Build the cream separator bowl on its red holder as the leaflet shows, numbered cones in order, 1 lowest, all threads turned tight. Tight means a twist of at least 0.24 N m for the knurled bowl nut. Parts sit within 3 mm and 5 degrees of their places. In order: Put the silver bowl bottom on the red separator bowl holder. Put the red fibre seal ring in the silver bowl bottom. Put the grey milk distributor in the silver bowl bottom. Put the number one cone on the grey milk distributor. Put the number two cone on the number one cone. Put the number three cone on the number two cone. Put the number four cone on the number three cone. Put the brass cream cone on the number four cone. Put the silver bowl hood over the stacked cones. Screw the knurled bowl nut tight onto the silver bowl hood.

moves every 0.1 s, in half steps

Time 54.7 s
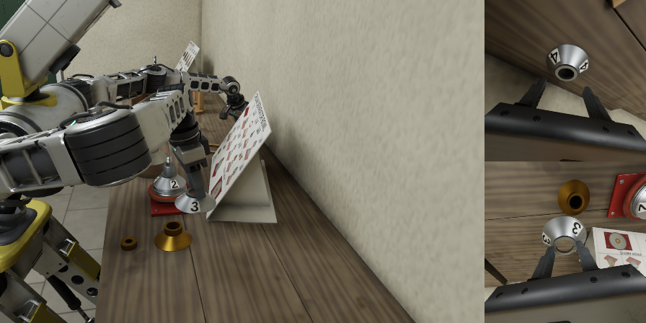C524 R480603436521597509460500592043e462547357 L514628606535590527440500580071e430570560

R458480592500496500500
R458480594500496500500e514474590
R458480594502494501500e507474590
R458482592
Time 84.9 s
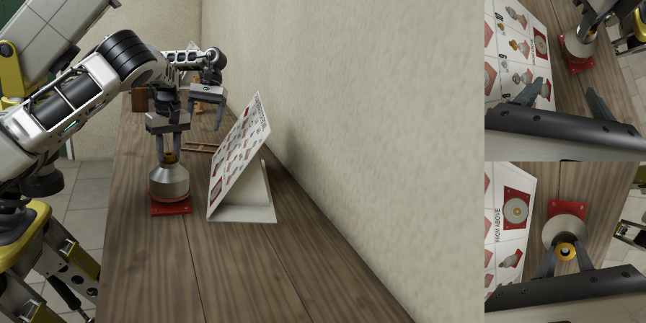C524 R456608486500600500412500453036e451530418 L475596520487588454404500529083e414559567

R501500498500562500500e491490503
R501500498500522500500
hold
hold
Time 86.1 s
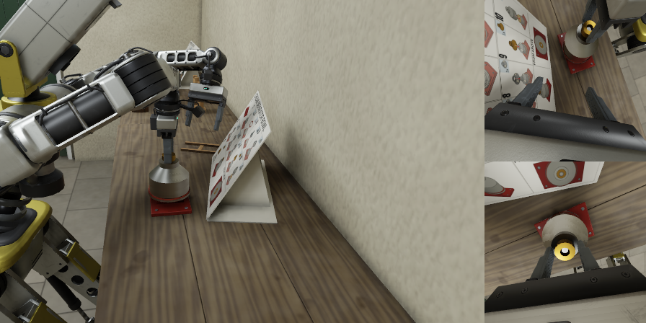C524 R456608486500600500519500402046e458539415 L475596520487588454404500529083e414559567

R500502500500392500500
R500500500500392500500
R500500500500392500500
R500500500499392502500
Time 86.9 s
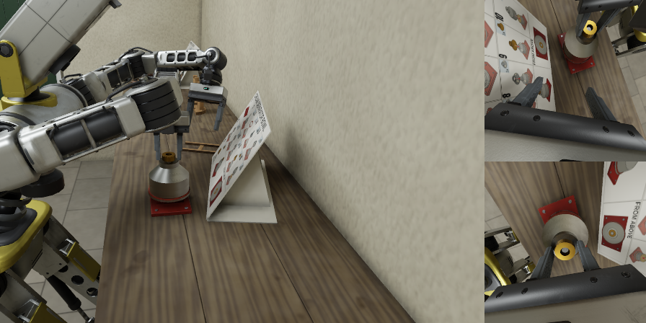C524 R456608486500600500597500525046e463549414 L475596520487588454404500529083e414559567

R500500500500392500500
R499500502500392500500
R500500500499392502500
R500500500499392502500
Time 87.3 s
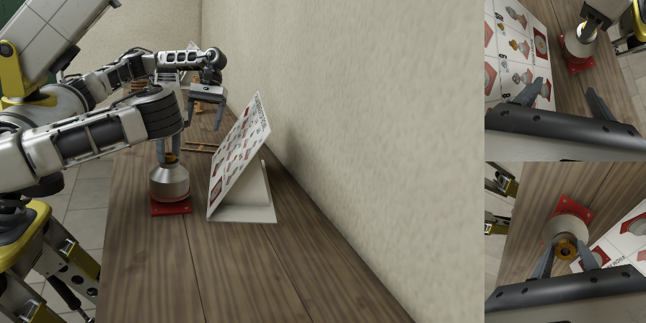C524 R456608486500600499548500588046e464553415 L475596520487588454404500529083e414559567

R500500500500392500500
R500500500500390500500
R500500500500390500500
R500500500499392502500
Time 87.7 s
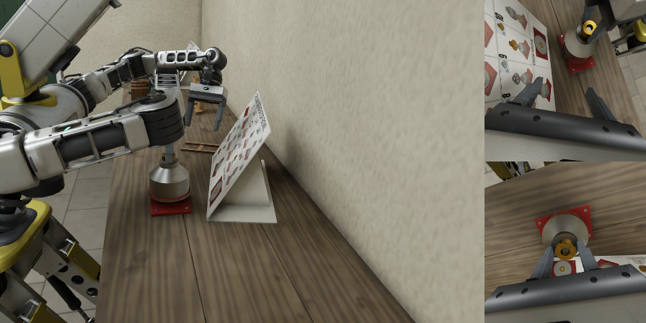C524 R456608486500600500469500595046e465556415 L475596520487588454404500529083e414559567

R500500500499392502500
R500500500500398500500
R500500500500436500500
R500500500500484500479
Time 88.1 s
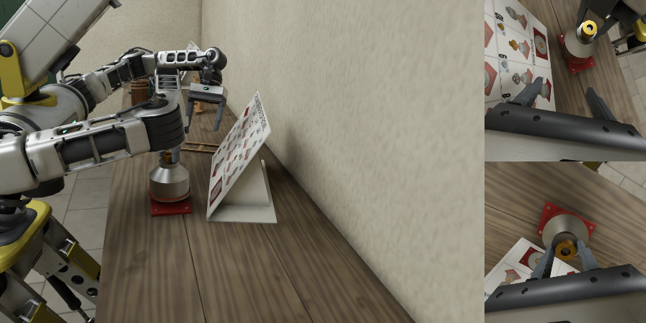C524 R456608486500600500421500562046e465559415 L475596520487588454404500529083e414559567

R500500500500540500500
R500500500500586500500
R500500500500606500500
R500500500500608500500
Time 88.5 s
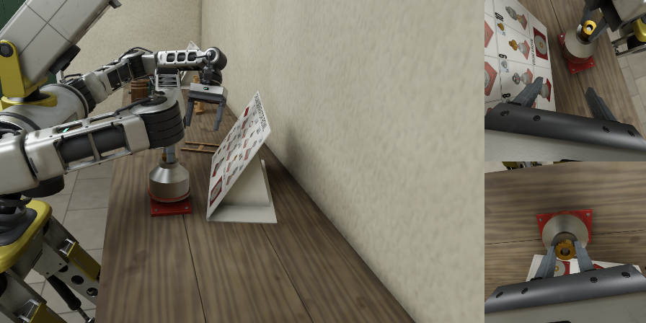C524 R456608486500600500472500596036e465557415 L475596520487588454404500529083e414559567

R500500500500608500500e497480498
R500502500501610498500
R500502500501610498500
R500502500500608500500
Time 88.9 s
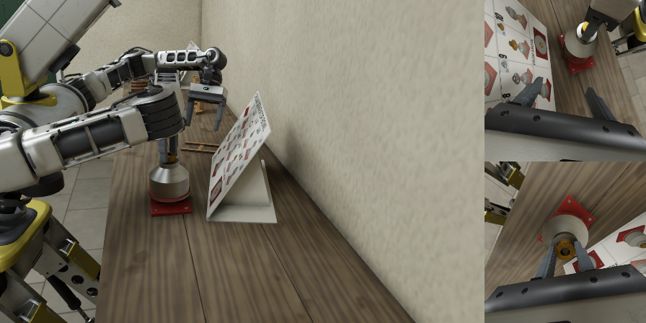C524 R456608486500600500551500586036e464553414 L475596520487588454404500529083e414559567

R500502500500608500500
R500502500500610500500
R500502500500610500500
R500502500500608500500
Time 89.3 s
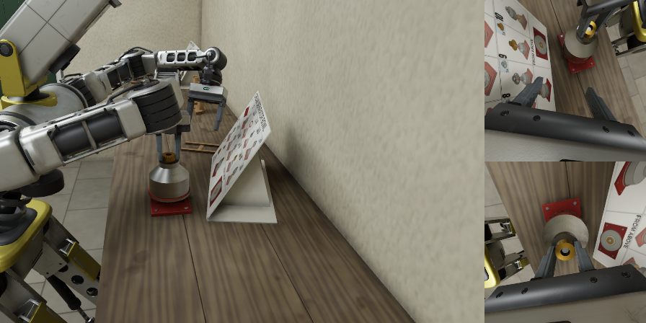C524 R456608486500600500598500521036e463550414 L475596520487588454404500529083e414559567

R500502500500608500500
R500502500498610499500
R500502500498610499500e488476504
R500502500500608500500
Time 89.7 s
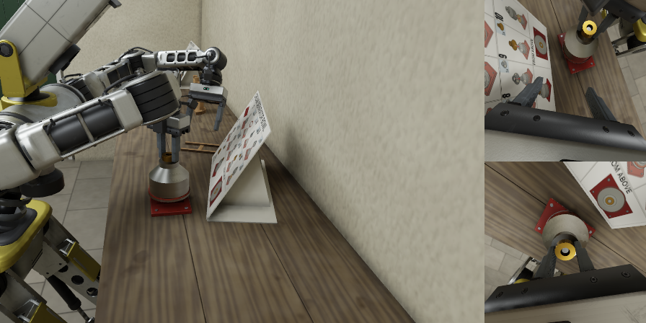C524 R456608486500600500582500443036e461546415 L475596520487588454404500529083e414559567

R500502500500608500500
R500502500498608499500
R500502500498610499500
R500502500498610499500
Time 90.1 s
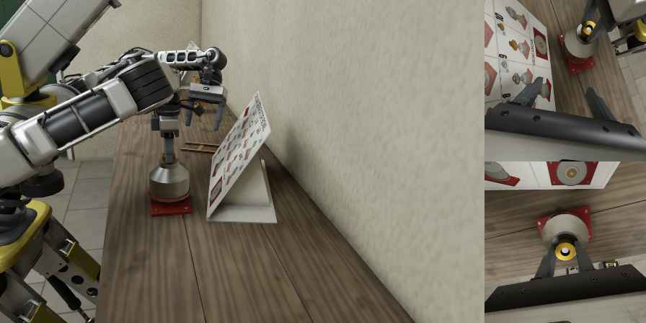C524 R456608486500600500514500401036e459541415 L475596520487588454404501529083e414559567

R500502500498608499500
R500502500498608499500
R500502500498608499500
R500502500498608499500
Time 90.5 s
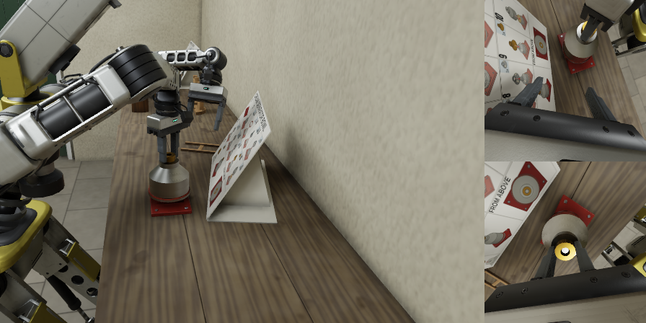C524 R456608486500600500438500422036e455536416 L475596520487588455404500529083e414559567

R500502500498610499500e472468510
R500502500500602500500
R500502500500564500500
hold
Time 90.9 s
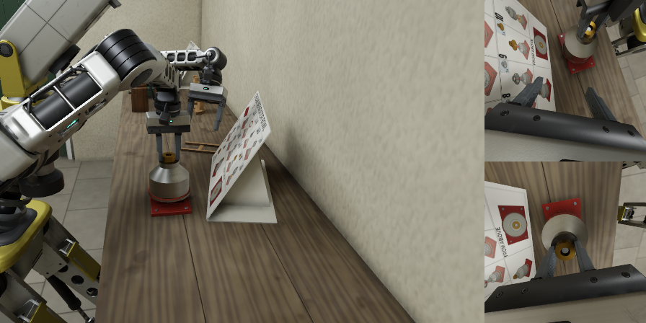C524 R456608486500600500405500470036e451530418 L475596520487588455404500529083e414559567

hold
hold
R500502500500454500510
R500502500500408500500
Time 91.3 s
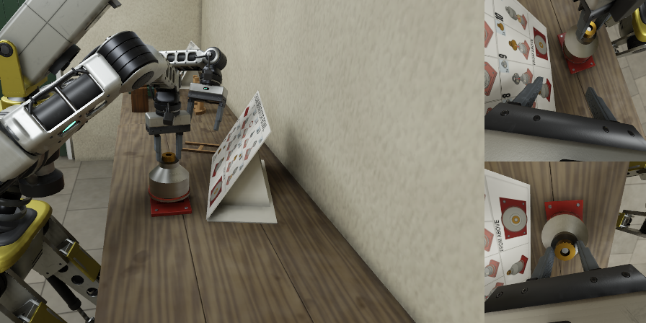C524 R456608486500600500414500449046e451531418 L475596520487588454404500529083e414559567

R500500500500390500500
R500498500500390500500
R500500500500392500500
R503500499500392500500
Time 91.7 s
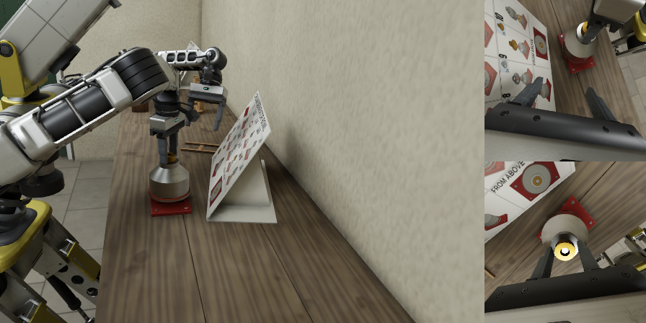C524 R456608486500600500478500402046e456537416 L475596520487588454404500529083e414559567

R500500500500392500500
R500500500500392500500
R500500500500390500500
R500500500500390500500
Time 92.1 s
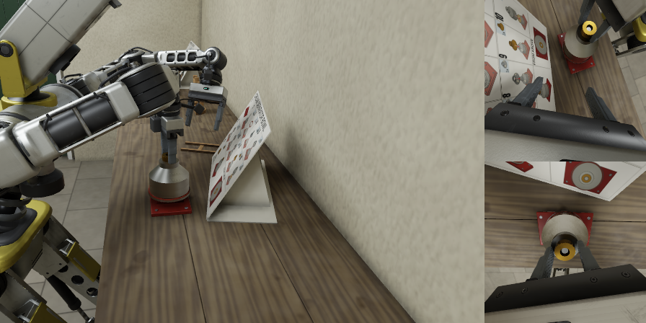C524 R456608486500600500557500418046e460543415 L475596520487588454404501529083e414559567

R500500500500392500500
R500500500499392502500
R500500500499392502500
R499500502502392501500
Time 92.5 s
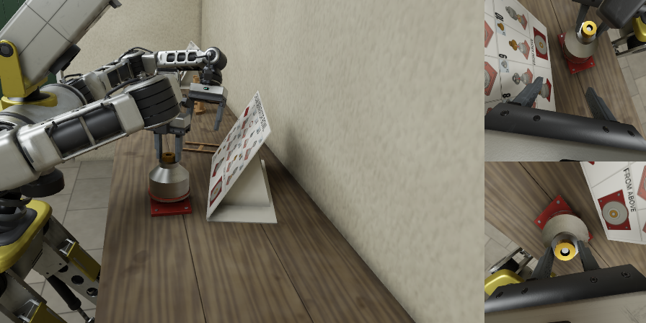C524 R456608486500600499599500485046e462548415 L475596520487588454404500529083e414559567

R500500500500392500500
R500500500500390500500
R500500500500390500500
R500500500500392500500
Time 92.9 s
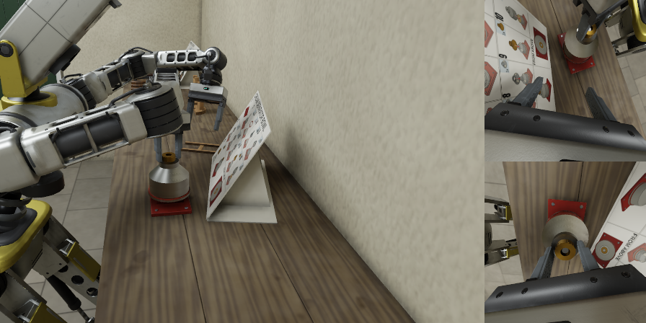C524 R456608486500600500578500562046e464552414 L475596520487588454404500529083e414559567

R500500500499392502500
R500500500499392502500
R500500500500392500500
R500500500500390500500
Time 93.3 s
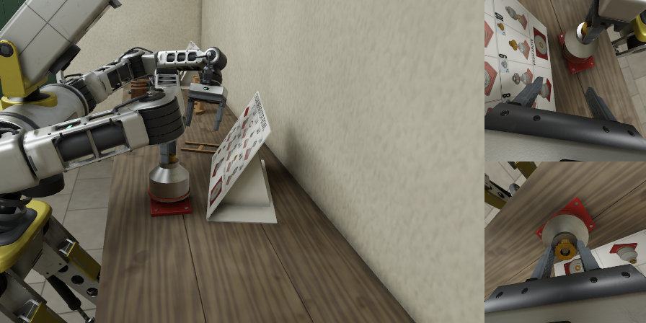C524 R456608486500600500508500600046e465555415 L475596520487588454404500529083e414559567

R500500500500390500500
R500502500500392500500
R500500500500392500500
R500500500499398502500
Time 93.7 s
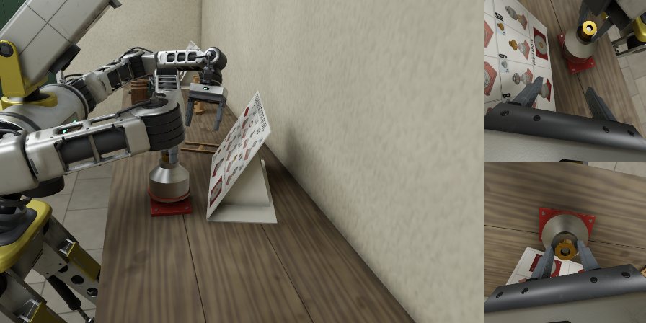C524 R456608486500600500433500574046e465558415 L475596520487588454404500529083e414559567

R500500500499436502500
R500500500500482500479
R500500500501540498500
R500500500500586500500
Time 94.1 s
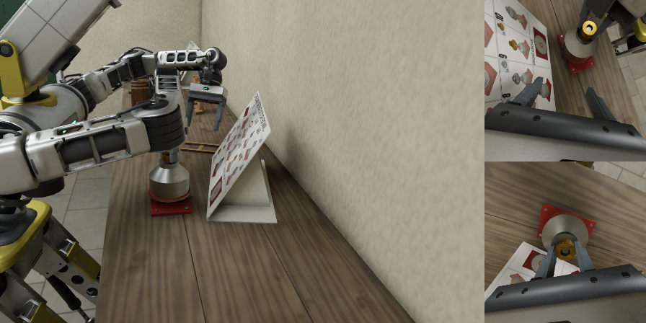C524 R456608486500600500435500576036e465559415 L475596520487588454404500529083e414559567

R500500500500606500500
R500500500500610500500
R500500500500610500500e496480500
R500500500498608499500
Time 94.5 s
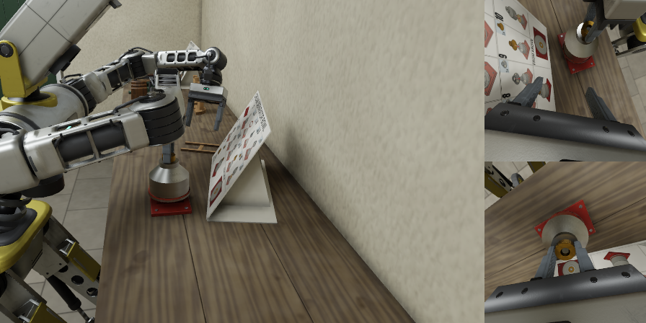C524 R456608486500600500512500599036e465556414 L475596520487588454404500529083e414559567

R500500500498608499500
R500500500500608500500
R500500500500610500500
R500500500500610500500
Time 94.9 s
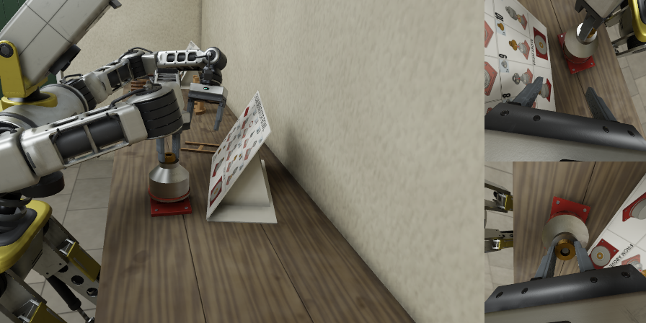C524 R456608486500600500581500559036e464552414 L475596520487588454404500529083e414559567

R500500500498608499500
R500500500498608499500
R500500500500610500500
R500500500501610498500
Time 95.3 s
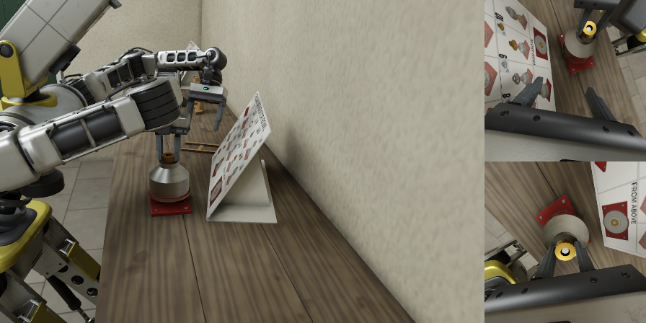C524 R456608486500600500598500481036e462549415 L475596520487588454404500529083e414559567

R500500500501608498500
R500500500500608500500
R500500500498610499500
R500500500498610499500
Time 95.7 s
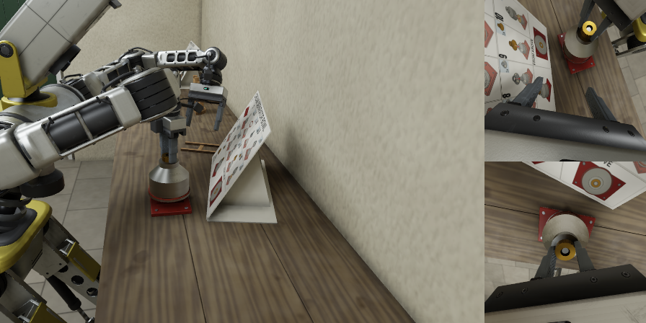C524 R456608486500600500554500416036e461545415 L475596520487588454404500529083e414559567

R500500500498608499500e485472505
R500500500498608499500
R500500500498608499500
R500500500498610499500
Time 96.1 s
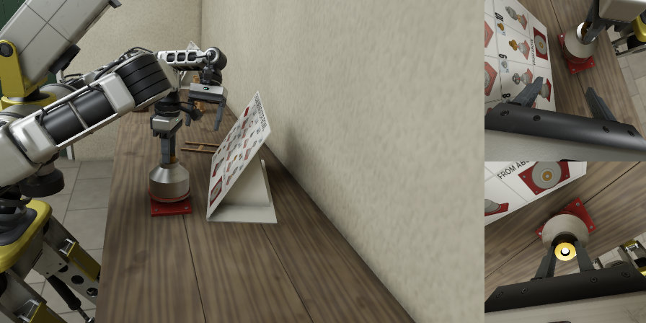C524 R456608486500600500475500403036e458539415 L475596520487588455404500529083e414559567

R500500500498610499500
R500502500498608499500
R500502500500608500500
R500502500500602500500
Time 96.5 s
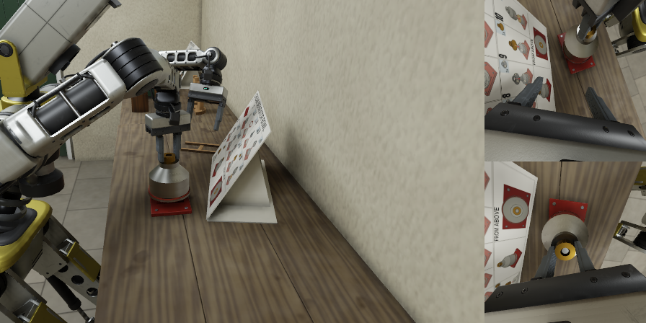C524 R456608486500600500412500452036e454533417 L475596520487588454404500529083e414559567

R500500500498564499500
hold
hold
R500500500500500500500
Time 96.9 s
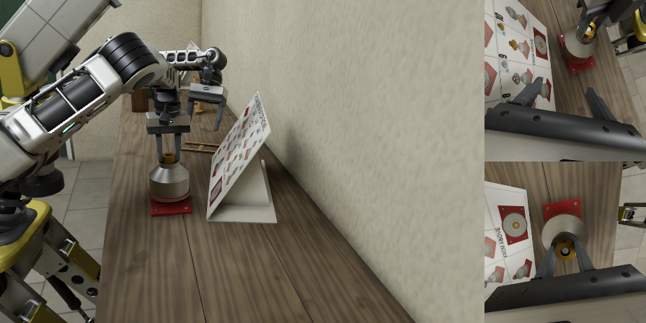C524 R456608486500600499405500469036e452531418 L475596520487588454404500529083e414559567

R500500500500492500510
R500500500500454500500
R501500498500414500500
R500500500502396501500
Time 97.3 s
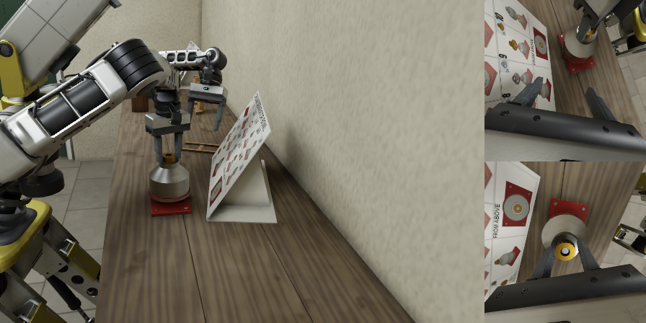C524 R456608486500600500427500432046e454534417 L475596520487588454404500529083e414559567

R500500500500392500500
R500500500500392500500
R500500500500392500500
R500500500500392500500
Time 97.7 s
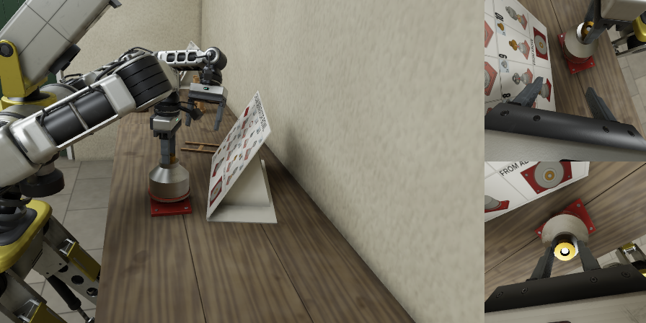C524 R456608486500600500500500400046e458539415 L475596520487588454404500529083e414559567

R500502500500390500500
R500500500500390500500
R500500500499396502500
R500500500500422500500
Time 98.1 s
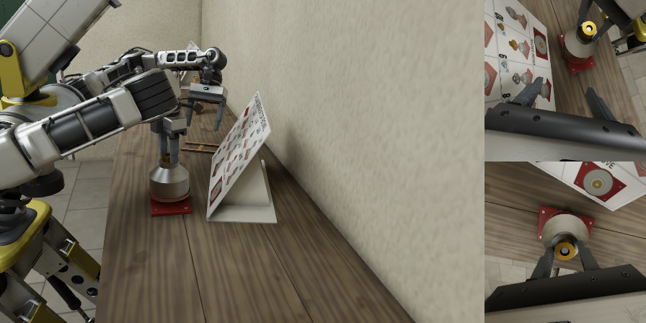C524 R456608486500600500570500429046e461545415 L475596520487588454404500529083e414559567

R500500500500450500500
R500500500500462500500
R500500500500464500500
R500500500500464500500
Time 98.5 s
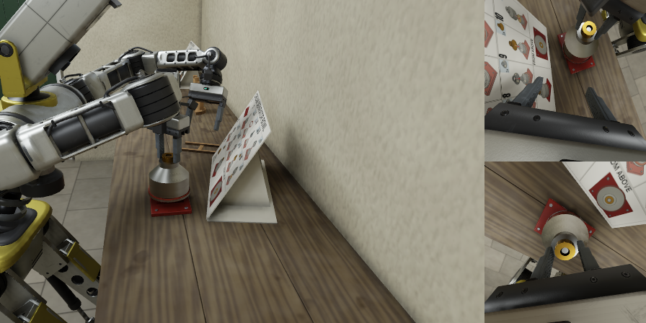C524 R456608486500600500588500453046e462547414 L475596520487588454404500529083e414559567

R500500500500460500500
R500500500500436500500
R500500500500412500500
R500500500499424502500
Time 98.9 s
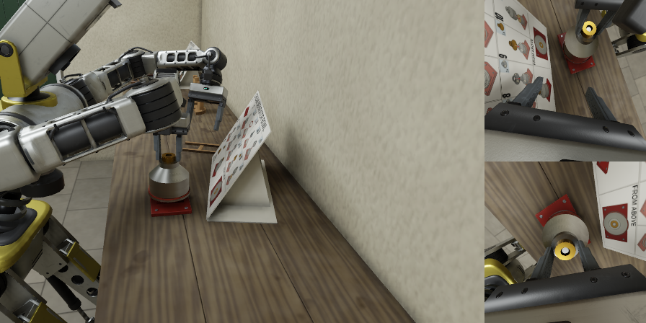C524 R456608486500600500600500503046e463549414 L475596520487588454404500529083e414559567

R500500500500450500500
R500500500500462500500
R500500500500464500500
R499500502500464500500
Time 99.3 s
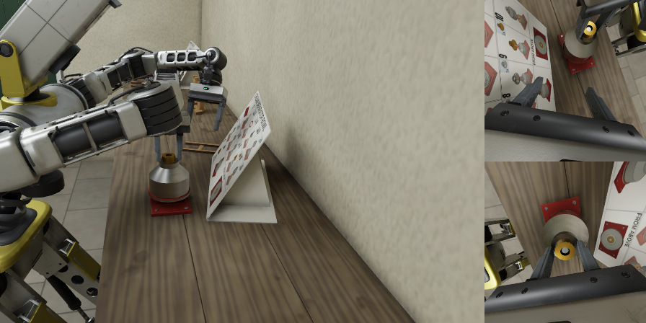C524 R456608486500600500595500532046e463551414 L475596520487588454404500529083e414559567

R499500502500464500500
R500500500500464500500
R501500498500466500500
R501500498500466500500
